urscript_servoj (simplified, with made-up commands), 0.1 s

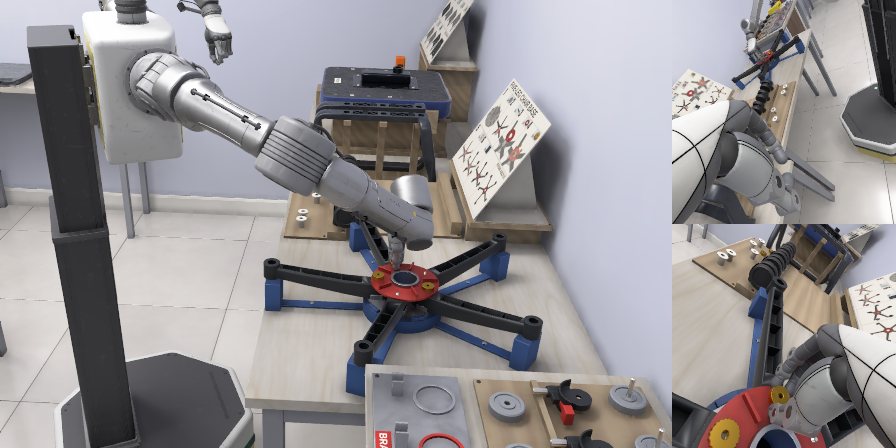R joints 42 85 -76 92 -45 35 103, 524 -398 875, -1 0 -100, 49 87 -1, 17, tips 16 33 134, 26 65 135, 7 66 135, -11 46 60. L joints 81 119 -91 103 145 -77 -90, 365 579 1093, 0 0 -100, -17 99 0, 4, tips 17 -36 122, 19 -66 124, 7 -47 80, -11 -43 71. Torso joints 760. Base. Camera -117 -1516 1620, 36 81 -46, 92 -38 4
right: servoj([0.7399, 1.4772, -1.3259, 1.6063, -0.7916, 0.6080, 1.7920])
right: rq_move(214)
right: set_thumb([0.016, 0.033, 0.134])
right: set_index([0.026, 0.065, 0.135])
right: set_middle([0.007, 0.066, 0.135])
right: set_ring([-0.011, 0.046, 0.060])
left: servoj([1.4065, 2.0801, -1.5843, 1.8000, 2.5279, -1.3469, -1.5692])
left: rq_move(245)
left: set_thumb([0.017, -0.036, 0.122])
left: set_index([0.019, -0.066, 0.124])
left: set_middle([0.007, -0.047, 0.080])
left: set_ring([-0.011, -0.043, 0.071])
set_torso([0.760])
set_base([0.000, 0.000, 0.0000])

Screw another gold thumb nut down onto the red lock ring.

right: servoj([0.8321, 1.5392, -1.4906, 1.7250, -0.9495, 0.3013, 2.2566])
right: rq_move(250)
right: set_thumb([0.017, 0.047, 0.130])
right: set_index([0.024, 0.056, 0.133])
right: set_middle([0.007, 0.062, 0.133])
right: set_ring([-0.011, 0.045, 0.061])
left: servoj([1.4069, 2.0776, -1.5829, 1.7997, 2.5263, -1.3469, -1.5658])
left: rq_move(246)
left: set_index([0.018, -0.065, 0.124])
